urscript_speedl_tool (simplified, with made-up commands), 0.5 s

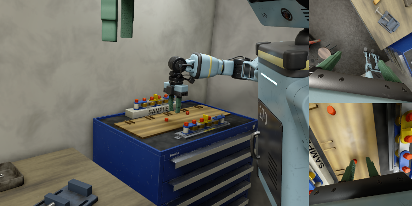R 112 387 1350, 0 100 -1, 67 -1 -74, 33. L -55 19 497, 0 100 0, 11 0 99, 110. Base. Camera 1418, 1 26 97, 100 -6 0

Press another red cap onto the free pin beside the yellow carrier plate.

right: speedl(in_tool([-0.026, -0.042, 0.031, 0.00, 0.00, 0.00]), a=5)
right: rq_move(179)
left: speedl(in_tool([0.000, 0.000, 0.000, 0.00, 0.00, 0.00]), a=5)
left: rq_move(0)
set_base([0.000, 0.000, 0.000])
